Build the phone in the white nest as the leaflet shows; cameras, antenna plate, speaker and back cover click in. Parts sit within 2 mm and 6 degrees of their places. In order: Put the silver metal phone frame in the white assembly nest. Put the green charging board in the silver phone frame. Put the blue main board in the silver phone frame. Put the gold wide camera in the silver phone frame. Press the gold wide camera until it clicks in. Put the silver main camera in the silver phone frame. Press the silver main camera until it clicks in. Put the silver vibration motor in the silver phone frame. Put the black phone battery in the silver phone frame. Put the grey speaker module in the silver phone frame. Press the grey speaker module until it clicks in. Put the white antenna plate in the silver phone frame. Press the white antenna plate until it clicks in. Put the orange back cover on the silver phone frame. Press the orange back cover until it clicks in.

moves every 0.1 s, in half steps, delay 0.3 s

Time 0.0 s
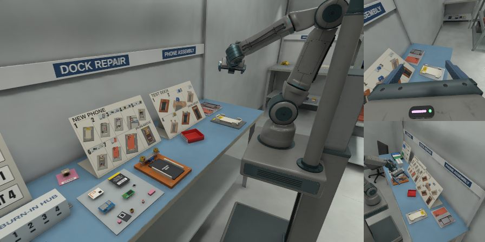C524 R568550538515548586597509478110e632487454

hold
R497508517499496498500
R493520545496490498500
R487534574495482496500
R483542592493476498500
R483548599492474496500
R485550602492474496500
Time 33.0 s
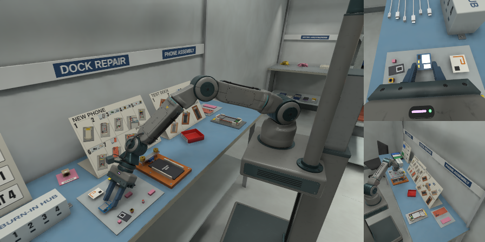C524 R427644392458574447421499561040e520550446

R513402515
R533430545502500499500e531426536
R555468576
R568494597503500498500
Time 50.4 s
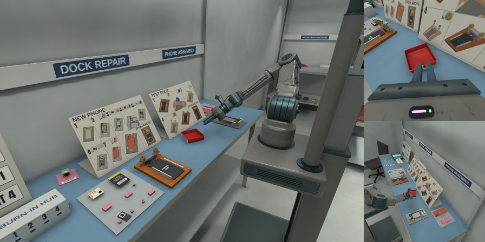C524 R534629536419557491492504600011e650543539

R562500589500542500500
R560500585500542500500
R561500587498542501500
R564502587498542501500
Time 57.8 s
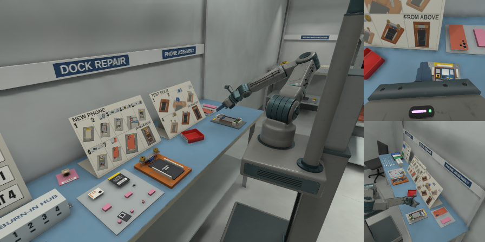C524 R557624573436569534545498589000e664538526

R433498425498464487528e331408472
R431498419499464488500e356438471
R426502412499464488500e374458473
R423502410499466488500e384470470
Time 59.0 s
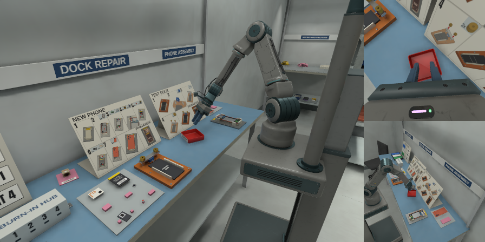C524 R513625523447584488475499597028e591503514

R432498406502494499500
R433498408
R432500406
R435500407498502501500
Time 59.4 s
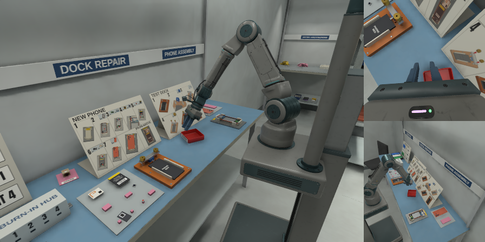C524 R499625505452586483464499593028e576502505

R436500405500504503500
R438498404498508504500
R435498404499514506500
R435498404498518507500
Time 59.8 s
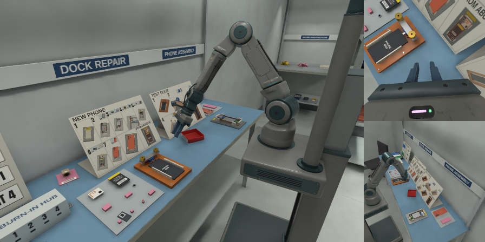C524 R485625486452586483464499593028e565503496

R437498403499520508500
R439498403499520508500
R439498403499520508500e450528455
R439498403499524508500
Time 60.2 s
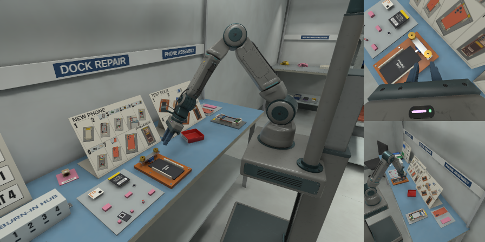C524 R472625466448584486472499596028e555506488

R439498403500528510500
R439498403499530513500
R441500405499530513500
R445508407499530513500
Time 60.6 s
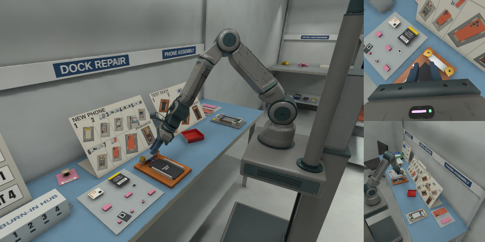C524 R460624447442581493487499599028e545512480

R449520413501528512500e447560430
R466550440501518509500e450568448
R482574471501508504500e456566470
R495574494
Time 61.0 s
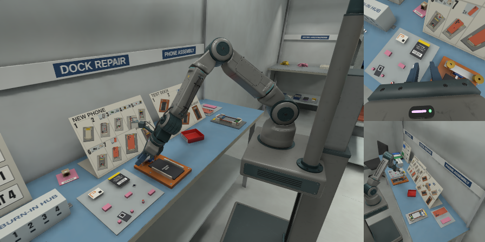C524 R448625427435576505508500600028e535521466

R499554498
R501530502
hold
hold
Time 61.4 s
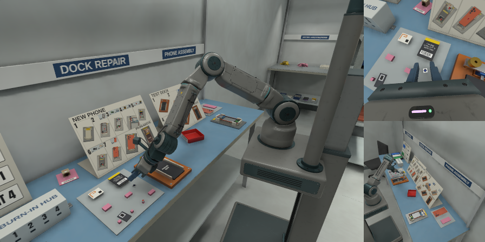C524 R443637419433574511516500599028e526533459

hold
hold
hold
hold
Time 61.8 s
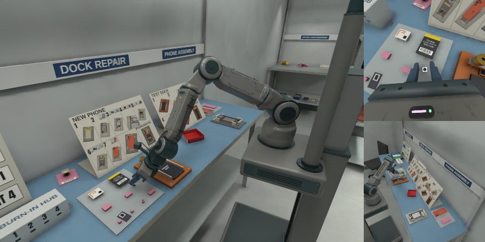C524 R443641419433574511516500599028e525536458

hold
R499508498500498500500
R500516497
R502522499500498500500
R500520500500498500500
R500516500
R500512500
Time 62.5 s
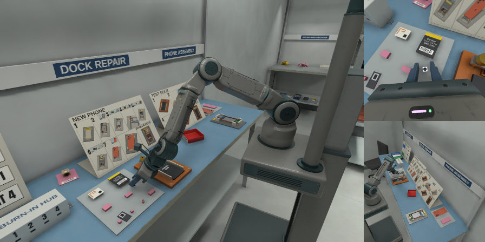C524 R443643419433574511515500599028e524537458

hold
R500504500
hold
R500502500500500500472
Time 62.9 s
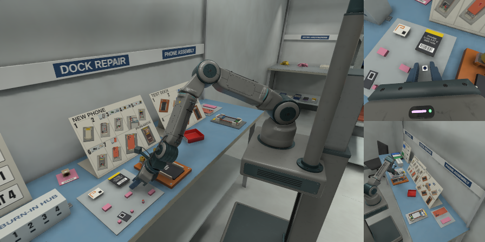C524 R443646419433574510514500599028e523539458

hold
hold
hold
hold
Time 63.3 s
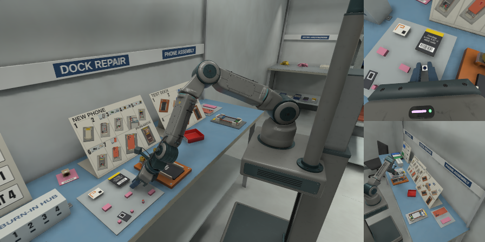C524 R443646418433573510514500599016e523539458

hold
R501466502
R501432502
R500398503e538432515
R504394512499500498500
R512420548498504494500
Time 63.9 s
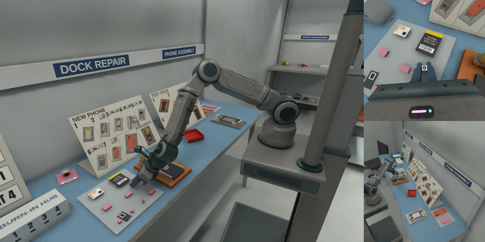C524 R443642419433573510514500599013e524538458

R528458586496506491500
R534490611496508488500
R536498617495510486500e534468567
R537502616495510486500
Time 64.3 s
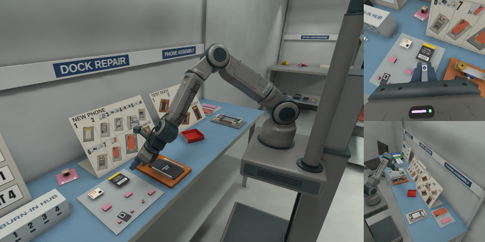C524 R445625424435575510516500599013e532524462

R539502615495510486500
R541500614495510489500
R542500613495510489500
R544502614495508489500
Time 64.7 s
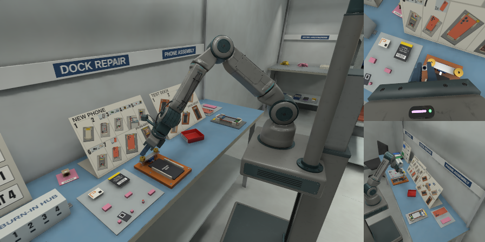C524 R453624448442581511522502598013e539517475

R545502613496508491500
R548502611496510491500e543486555
R550500610496510491500e545488559
R553500610495510494500e547488555
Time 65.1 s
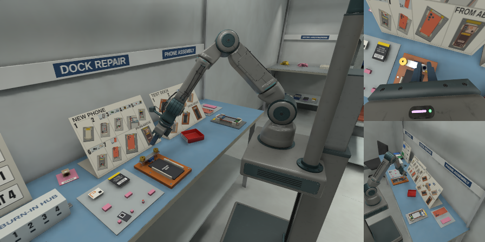C524 R461624471449585512528504596013e547512485

R556500608496508495500e549488546
R559500605498508497500e552488544
R561500604498510497500e553492546
R564502602497510500500e555492544
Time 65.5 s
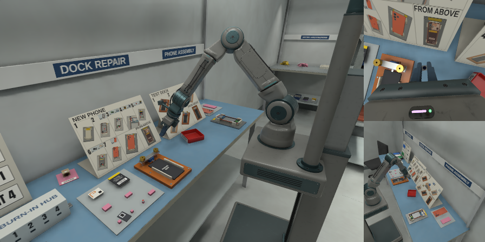C524 R471625493454588512535505594013e556509496

R567500599497510500500e557492540
R571500597498510501500e557490535
R574500595500510503500
R577502592498510504500
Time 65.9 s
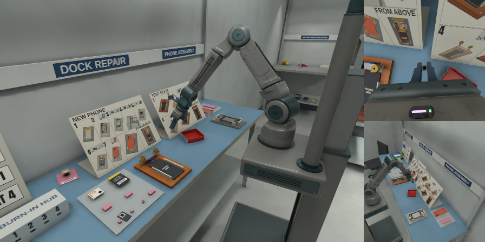C524 R484625514456589513540506591013e567507505

R578500590499508506500
R582500589499508506500
R584498585500510507500
R587500582501510509500
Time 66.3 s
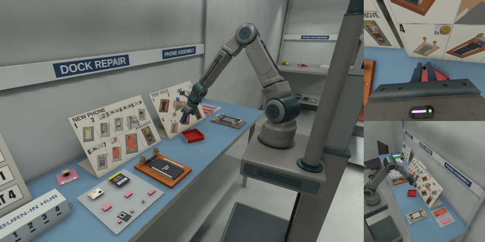C524 R499625533455588516547508588013e578505511

R586498581503508510500e561498515
R586500578501508509500e573506526
R592500579500510510500e564504520
R593500573501510512500e545498507
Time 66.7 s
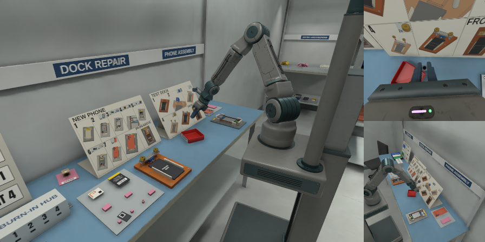C524 R516625550452585519551510585013e590504515

R592498572502508513500e543502508
R594498575502508513500
R596500574503508515500
R593500571503510515500
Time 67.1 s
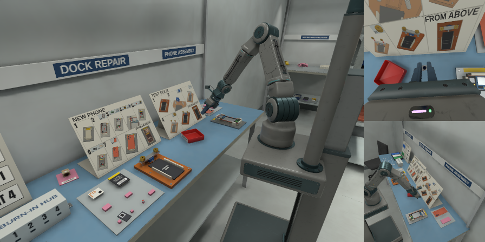C524 R534625565447581523556513582013e602505519

R592504569503510515500
R576530556503506510500
R553558538502504506500
R526566518e533554548
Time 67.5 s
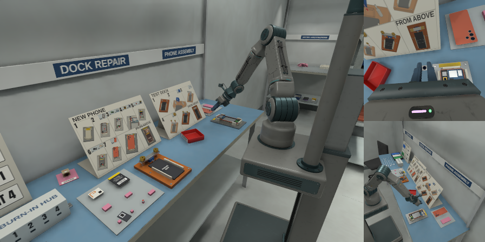C524 R553624580440575528559518579013e613507522

R509552506501502502500e523542535
R500528500
R500512500
hold
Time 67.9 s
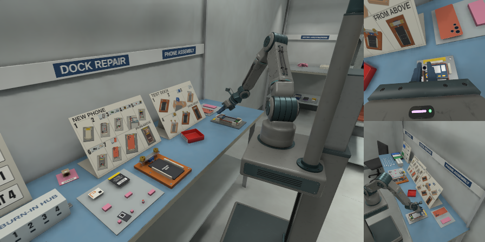C524 R563635587438573530560520578013e621515530

hold
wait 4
R500506500
R500514500
R500516500
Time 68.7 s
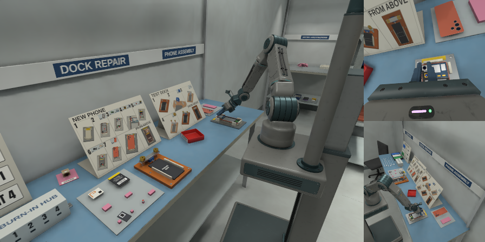C524 R563637587438572530560519578013e622518532

R500512500
R500506500
R500504500
hold
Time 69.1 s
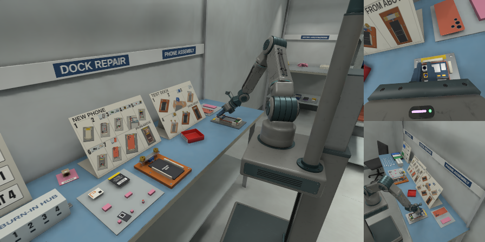C524 R563640587438572530560519578013e622520534

hold
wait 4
R500500500500500500510
R500500500500500500504
hold
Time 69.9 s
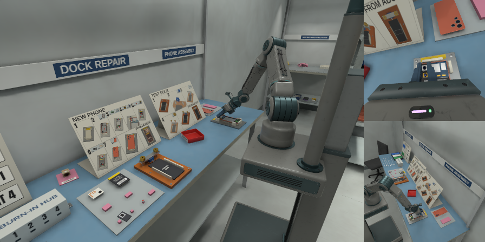C524 R563641587438572530560519578013e622521534

hold
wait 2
R500496500506500495500
R499494498515500489500
R496494498518500487500
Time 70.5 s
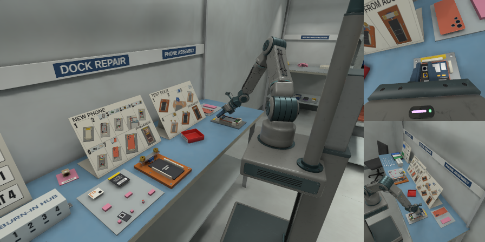C524 R563641587438572530560519578017e622521534

R495498496518500487483
R497500500515500489500e440484489
R499500498513500491500
R500502500e459494495
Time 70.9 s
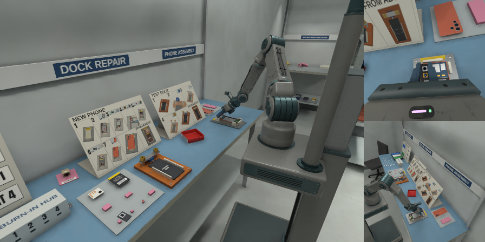C524 R563640587442573536561510579017e618518533

R502506499e473500500
R502510499e478506504
R500510500e481506504
R500508500
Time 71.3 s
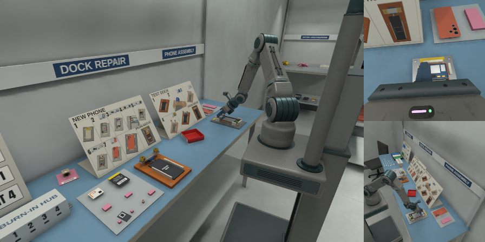C524 R562640586446573542561499579000e608516531

R500508500500500500500
hold
hold
R502512499
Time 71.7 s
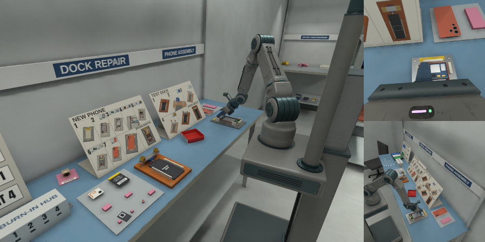C524 R562641586446573542561499579000e605516532

R502518499e485510506
hold
hold
hold
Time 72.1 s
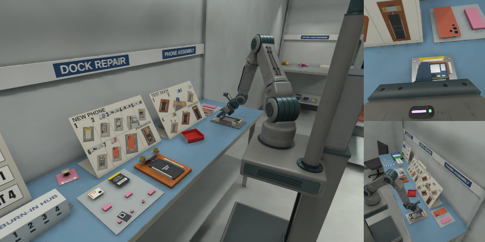C524 R562641586445572543561499579000e605517532

R502510499
R500504500e488498497
hold
hold
hold
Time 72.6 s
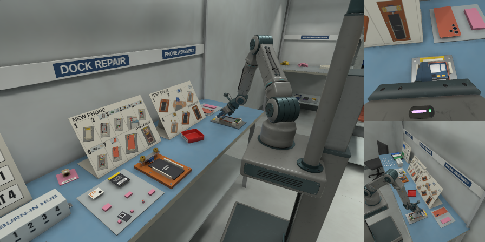C524 R562641586445572543561499579000e603517532

R500472500
R496442495499500498500
R478432469496496495500
R457452437493494490500
